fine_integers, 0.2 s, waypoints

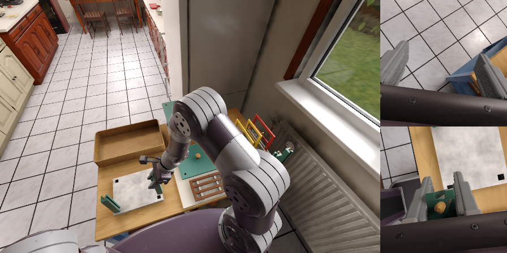R 334 49 995, 2 54 -84, 100 -4 0, 29. L 132 438 1031, 47 49 -73, 72 -69 0, 94. Base. Camera 15 -21 1677, 63 -19 -75, -29 -96 0
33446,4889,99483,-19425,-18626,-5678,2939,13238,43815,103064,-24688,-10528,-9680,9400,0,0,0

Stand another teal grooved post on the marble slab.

33525,6467,99418,-18922,-19070,-5513,1005,13236,43823,103055,-24686,-10519,-9689,9400,0,15,0
